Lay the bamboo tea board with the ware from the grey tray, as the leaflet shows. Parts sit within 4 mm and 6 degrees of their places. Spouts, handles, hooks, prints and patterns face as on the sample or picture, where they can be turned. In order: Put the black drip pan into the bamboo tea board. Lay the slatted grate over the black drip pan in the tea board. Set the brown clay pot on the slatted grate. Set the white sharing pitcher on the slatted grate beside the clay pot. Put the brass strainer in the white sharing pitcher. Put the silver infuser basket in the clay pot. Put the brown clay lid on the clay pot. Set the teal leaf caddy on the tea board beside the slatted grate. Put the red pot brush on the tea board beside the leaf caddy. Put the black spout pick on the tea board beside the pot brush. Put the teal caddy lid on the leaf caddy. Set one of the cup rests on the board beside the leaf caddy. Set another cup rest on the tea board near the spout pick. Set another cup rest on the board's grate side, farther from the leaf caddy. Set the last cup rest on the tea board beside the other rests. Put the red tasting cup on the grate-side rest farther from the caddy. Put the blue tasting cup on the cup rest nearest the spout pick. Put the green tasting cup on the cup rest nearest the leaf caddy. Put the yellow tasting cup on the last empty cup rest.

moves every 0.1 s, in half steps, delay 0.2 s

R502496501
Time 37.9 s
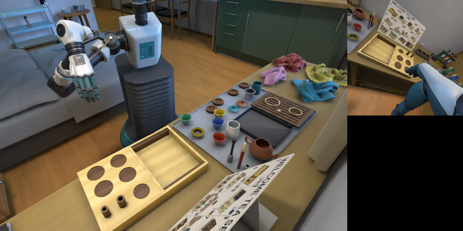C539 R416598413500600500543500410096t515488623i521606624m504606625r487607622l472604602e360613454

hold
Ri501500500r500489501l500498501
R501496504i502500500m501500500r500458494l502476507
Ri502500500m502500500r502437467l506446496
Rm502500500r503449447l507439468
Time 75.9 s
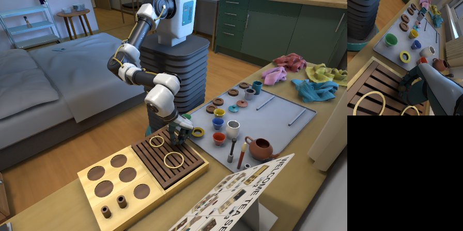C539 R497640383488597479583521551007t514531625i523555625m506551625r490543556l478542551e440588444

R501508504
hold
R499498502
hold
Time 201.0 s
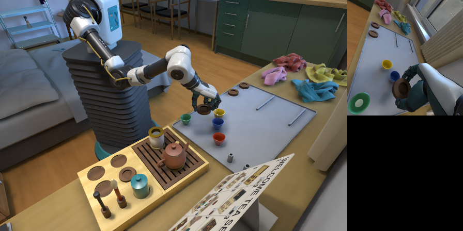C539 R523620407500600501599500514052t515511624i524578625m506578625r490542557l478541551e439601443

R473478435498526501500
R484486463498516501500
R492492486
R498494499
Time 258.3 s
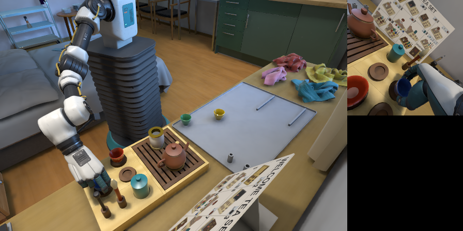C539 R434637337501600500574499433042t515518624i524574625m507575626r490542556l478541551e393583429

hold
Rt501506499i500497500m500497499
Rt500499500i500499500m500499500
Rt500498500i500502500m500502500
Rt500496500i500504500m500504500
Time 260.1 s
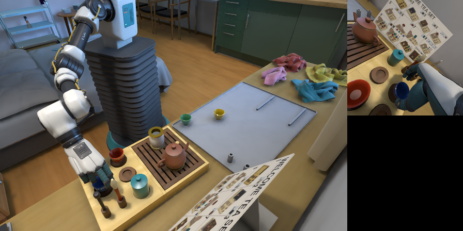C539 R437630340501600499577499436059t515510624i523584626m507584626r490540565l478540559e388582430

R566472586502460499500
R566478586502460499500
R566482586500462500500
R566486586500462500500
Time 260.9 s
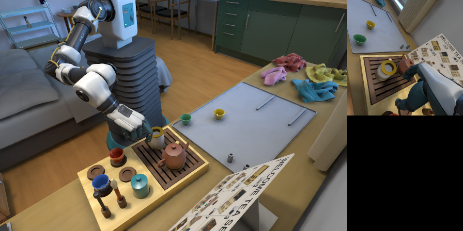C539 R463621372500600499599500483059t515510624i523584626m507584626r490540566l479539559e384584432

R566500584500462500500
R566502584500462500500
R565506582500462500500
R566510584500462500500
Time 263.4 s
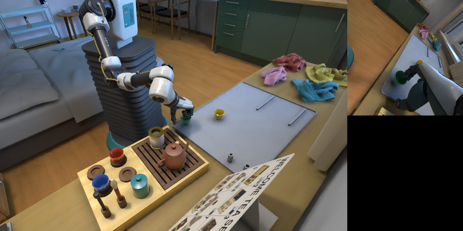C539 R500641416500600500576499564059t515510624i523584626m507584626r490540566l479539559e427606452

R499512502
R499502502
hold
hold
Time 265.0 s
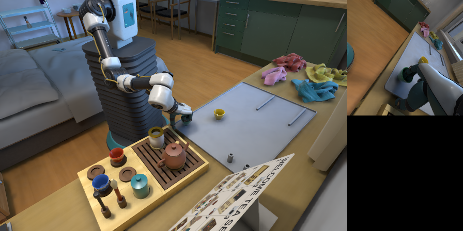C539 R499647416500600500576499564059t515510624i523584626m506584625r490540566l479539559e427607453

R497482511
R501472510
R505466511
R515468517
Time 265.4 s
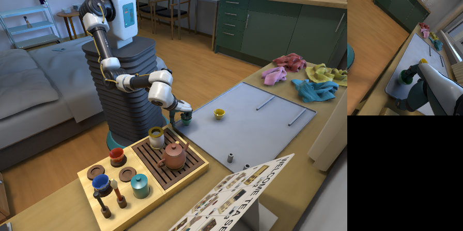C539 R499644418500600500576500564059t515510624i523584626m506584625r490540566l479539559e425608453

R521476525
R526486528
R526494528
R520498522
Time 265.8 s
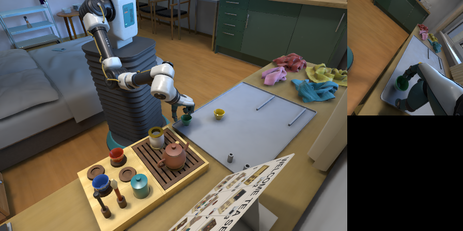C539 R502639421500600500576500564059t515510624i523584626m506584625r490540566l479539559e427608454

R512500513
hold
R501498502
hold
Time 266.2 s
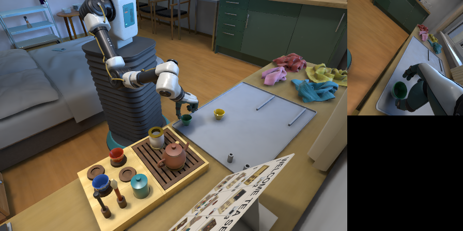C539 R506640425500600501576500564059t515510624i523584626m506584625r490540566l479539559e431608457

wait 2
R502504499
R503512497498500501500
R501512498
R500506500
R499510502
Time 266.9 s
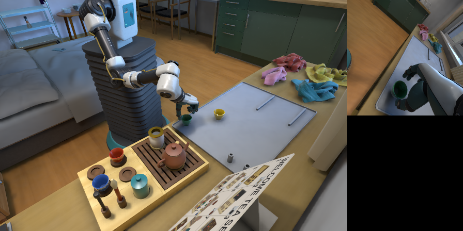C539 R506641424500600500576500564059t515510624i523584626m506584625r490540566l479539559e432608458

R499520502
R499522502
R501514502
R501506502
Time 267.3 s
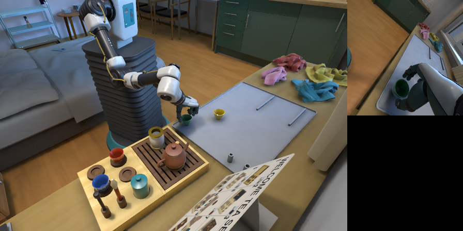C539 R506644424500600500576500564059t515510624i523584626m506584625r490540566l479539559e432608458

hold
R499496502
hold
hold
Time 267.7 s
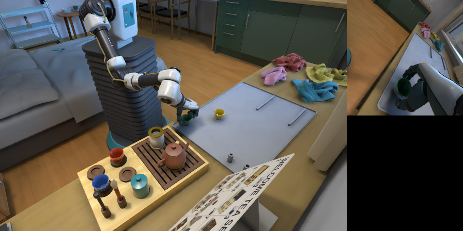C539 R506647424500600500576500564059t515510624i523584626m506584625r490540566l479539559e432609459

Rt500505500i500496500m500495500
hold
Ri500495500m500495500
Rt500504500i500495500m500495500
Rt500504500i500495500m500495500
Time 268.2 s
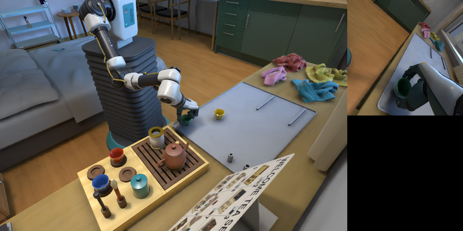C539 R506647424500600500576500564051t515514625i523580626m506580625r490540566l479539559e432609459

Rt500504500i500495500m500495500
Rt500499500i500495500m499500500
Rt500503500i500499500m500499500
Rt501509499i500498499m500497499r500501498l500500498
Rt501514498i500496499m500495499r500500497
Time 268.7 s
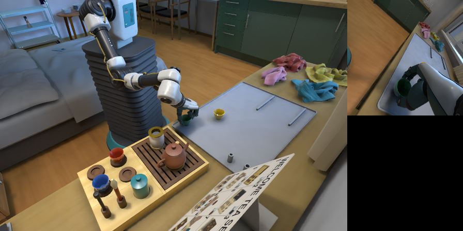C539 R506647424500600500576500564044t515516625i524575626m506575625r490540566l479539559e432609459

R499486502t501512498l501500497
R499466502t501512498i499493499m500493499r500500497
R495438495500504500500r500500497l501500498
R485412483500508500500r500500497l500500498
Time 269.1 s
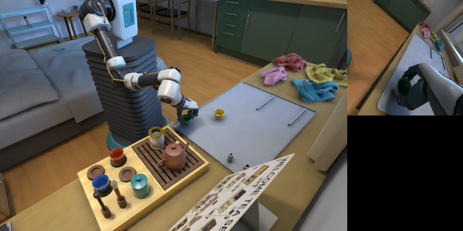C539 R506646424500600500576500564042t515518624i524576625m506575625r490540564l479539557e432609459

R472402466500514500500i499493499r500500497l500500498
R459404447500522500500
R449420433500528500500m500494498r500501497l500501498
R440432423500532500500
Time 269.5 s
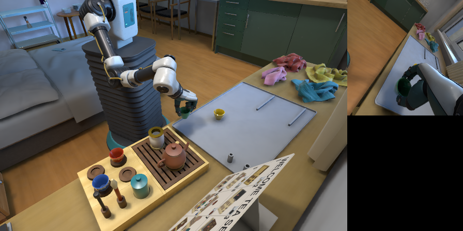C539 R504631420500600500580500560042t515518624i524575625m506575626r490540560l479540555e429606453

R434446416500536500500
R431458411500538500500t500512498r499501499l500501498
R430470409500538500500
R432478408500538500500
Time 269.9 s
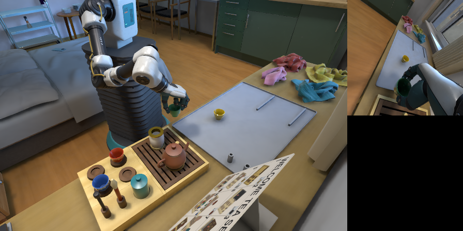C539 R492618405500600500591500542042t515518624i524575625m506574625r490541558l479540553e417599441

R430486409500538500500r500501499
R430494409500538500500
R428502407498538501500
R428510407498538501500
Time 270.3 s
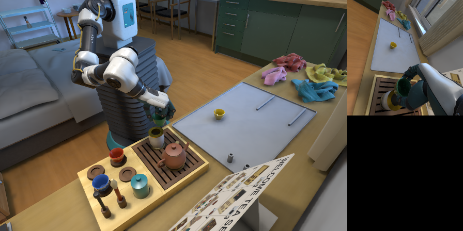C539 R478614386500600500599500516042t515518624i524575625m506574625r490542557l478541551e402590433

R430520409498538501500
R433530412500538500500
R439544419500534500500
R446560429498530501500
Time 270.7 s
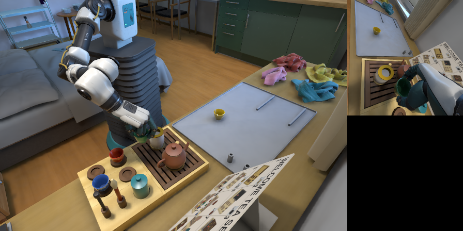C539 R466615369500600500600500493042t515518624i524575625m506574625r490542556l478541551e394584430

R460566449498522501500
R476558473498512501500
R492540492498506501500
R499518502
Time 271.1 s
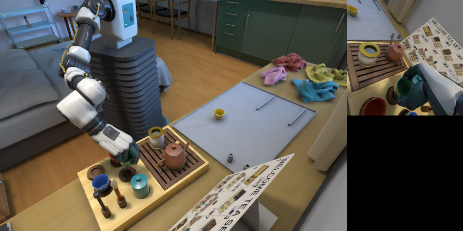C539 R453628351500600501595500468042t515518624i524575625m506574625r490542556l478541551e397583429

hold
hold
hold
hold
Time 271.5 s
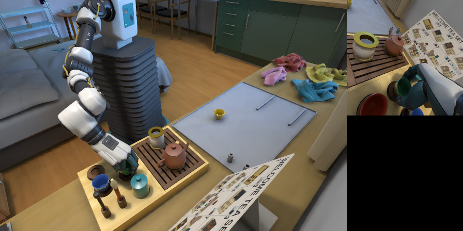C539 R452634350500600500594500466042t515518624i524575625m506574625r490542556l478541551e399585430

R499502502498500499500
R498508501495500497500
R498510501
R499508502
R499506504
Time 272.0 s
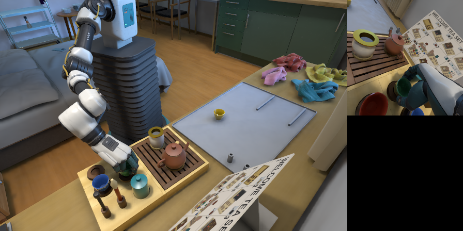C539 R452635349501600498594499466042t515518624i524575625m506574625r490542556l478541551e398585430

R499504504
hold
R499496504
hold
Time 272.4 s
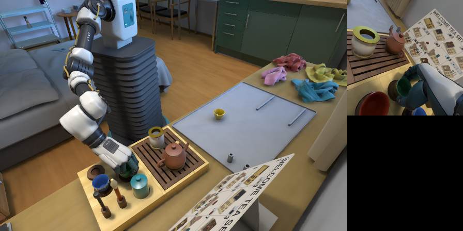C539 R452637349501600498594499466042t515518624i524575625m506574625r490542556l478541551e399586431

hold
Rt502512498r500501499
hold
R498496507
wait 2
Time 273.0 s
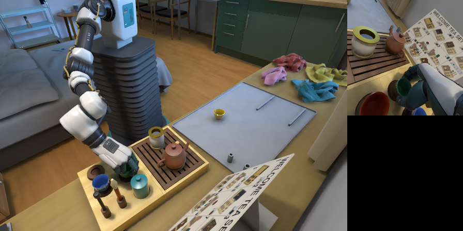C539 R452637349501600498594499466042t515518624i524575625m506574625r490543556l478541551e399586431

hold
Rt500506499i499497499m500497499
Rt499500500i500499500m500499500
Rt500498500i500502500m500502500
Rt500496500i500504500m500504500
Rt500493500i500509500m500509500r500499502l500499501
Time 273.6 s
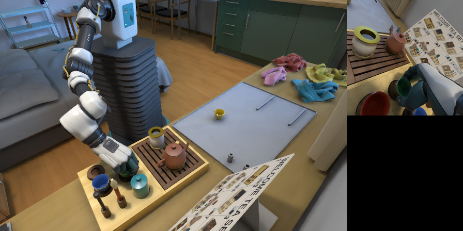C539 R452637349501600498594499466043t515517624i524575625m506575625r490543556l478541551e398586431

Rm500508500r500497503l500498505
Rt500496500i500504500m500505500r500498506l500499504
Rt500499500r500499504
Rl501500502
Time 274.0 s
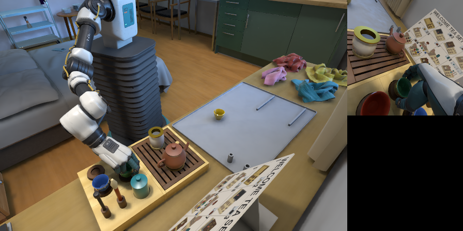C539 R452637349501600498594499466057t515511624i524583625m506583625r490541557l478540552e398586431

Rr500500502
R499486504r500500502
R499468504r500500502l500500502
R510446514500498500500r500500502
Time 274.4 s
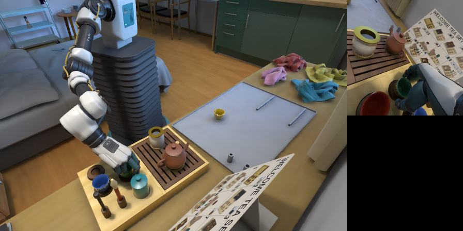C539 R452637349501600498594499466059t515510624i524584625m506584625r490540562l479540556e398586431

R529430532500496500500r500500502l500500502
R551432551500494500500r500500502
R569444567500492500500
R580460576502490499500r500500501l500500501
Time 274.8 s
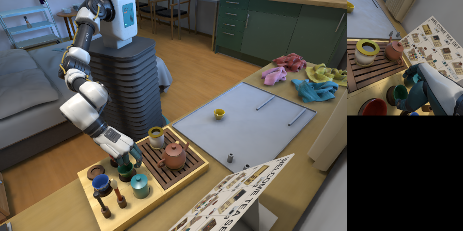C539 R456627353501600498595499468059t515510624i524584625m506584625r490540565l478540558e395585430

R587472580502490499500
R587480580500490500500
R587488580500488500500
R588492582502488499500
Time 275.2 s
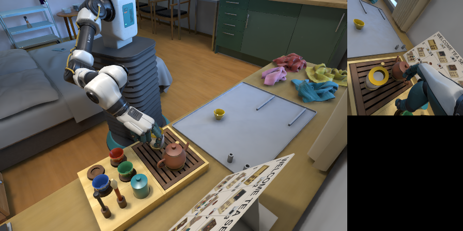C539 R472620368501600499597499474059t515510624i524584625m506584625r490540566l478540559e398589433

R588496582502488499500
R585498581500490500500
R587502580500490500500
R587506580500490500500
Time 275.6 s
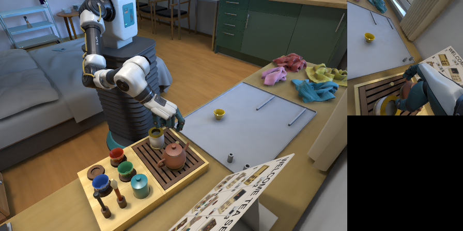C539 R490620383501600499598499482059t515510624i524584625m506584625r490540566l478540559e411597439

R588508582500488500500
R585510581500488500500
R585512581500490500500
R585516581500490500500
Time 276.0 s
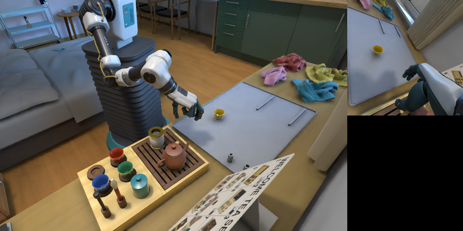C539 R508621399501600500599499489059t515510624i524584625m506584625r490540566l478540559e428603449

R585520581500490500500
R584522577500490500500
R584526577500490500500
R582532576500490500500
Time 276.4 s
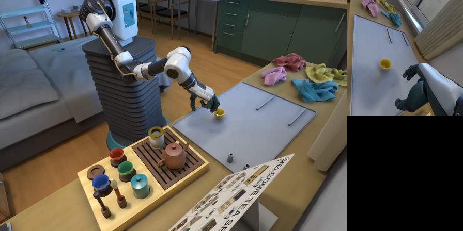C539 R525626415500600500600500496059t515510624i524584625m506584625r490540566l478540559e444604462

R577542571500490500500
R561546558500492500500
R539544539
R518532522499498498500
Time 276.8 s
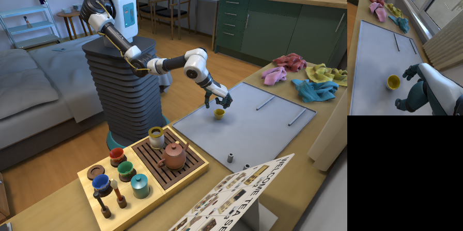C539 R542634430500600501600500503059t515510624i524584625m506584625r490540566l478540559e456601473

hold
hold
hold
hold
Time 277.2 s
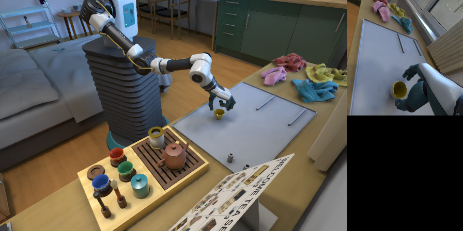C539 R546640433500600501600500505059t515510624i524584625m506584625r490540566l478540559e458600476

hold
hold
R500498500
hold
R500496500
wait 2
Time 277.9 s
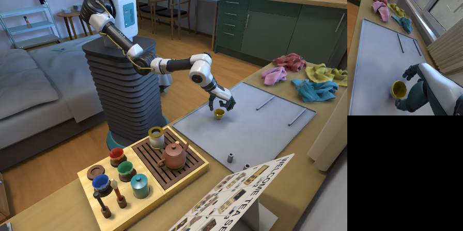C539 R546640433500600501600500505059t515510624i524584625m506584625r490540566l478540559e458600476

hold
R499504502498500501500
R501514502
R501524502
R501526502
R499524502
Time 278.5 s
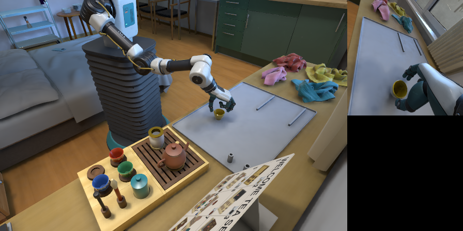C539 R546642433500600500600500505059t515510624i524584625m506584625r490540566l478540559e458600476

R497516503
R499506502
hold
hold
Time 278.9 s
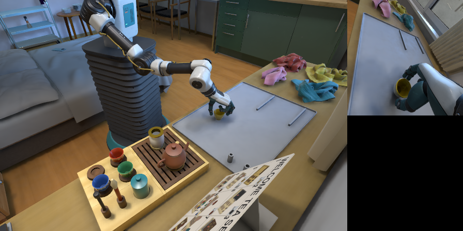C539 R546647433500600500600500505059t515510624i524584625m506584625r490540566l478540559e458600476

R499496502
hold
Rt500505500i500495500m500495500
hold
Rt500505500i500495500m500495500
Rt500504500i500495500m500495500
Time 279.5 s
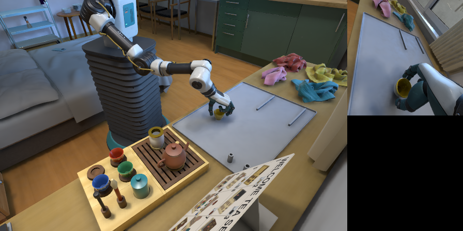C539 R546647433500600500600500505055t515512624i524581625m506582625r490540566l478540559e458600476

Rt500504500i500495500m500495500
Rt500504500i500495500m500495500
Rt500499500i499500500m500495500
Rt500503500i500499500m500499500
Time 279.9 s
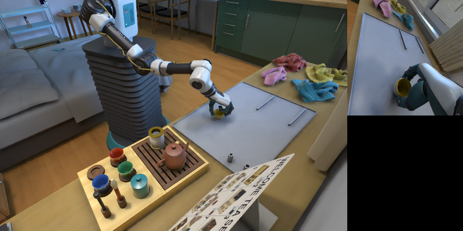C539 R546647433500600500600500505044t515516624i524575625m506575625r490540566l478540559e458600476

Rt500508499i500497499m500498499r500500498l501500499
Rt501513498i500495499m500497498r500500497l501500497
R499486502
R498466501t501512498i499493499m500494499r500500497
R488438495500506500500r500500497l501500498
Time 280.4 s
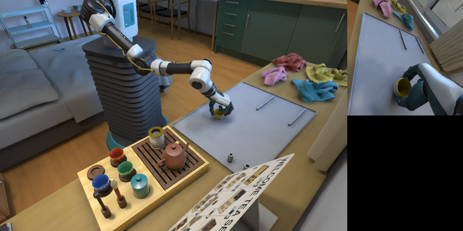C539 R546647433500600500600500505042t515517624i524575625m506575625r490540564l479540558e458600476

R471416483500514500500l501500498
R449408470500522500500r500500497l500500498
R433416458501530502500l500500498
R418432449501538502500
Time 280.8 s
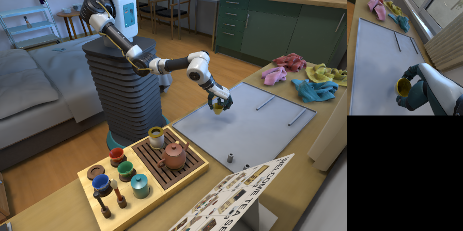C539 R542634430500600500600500499042t515518624i524575625m506574625r490540561l479540555e457601476

R413444444500540500500r500501498l500501498
R411456443500540500500
R411462443501540502500
R411468445501542502500r499501499l500501499
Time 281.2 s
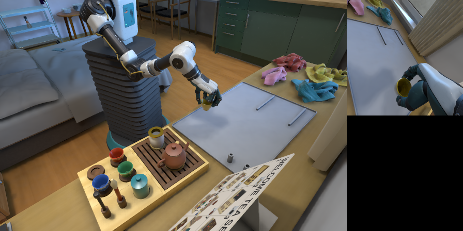C539 R526622419500600500596500473042t515518624i524575625m506574625r491540558l479540553e449606471

R411472443498542501500
R411478443498542501500
R411482443501540502500r500501499
R411484443501540502500
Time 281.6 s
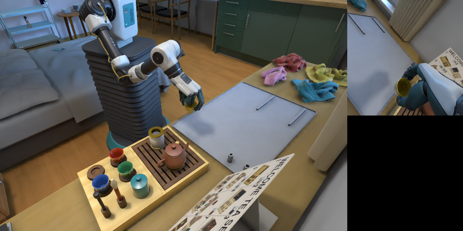C539 R508616407500600499584500446042t515518624i524575625m506574625r490541557l478541552e437610464

R411486443500540500500
R409488443500542500500
R409492445500542500500
R411494445498542501500
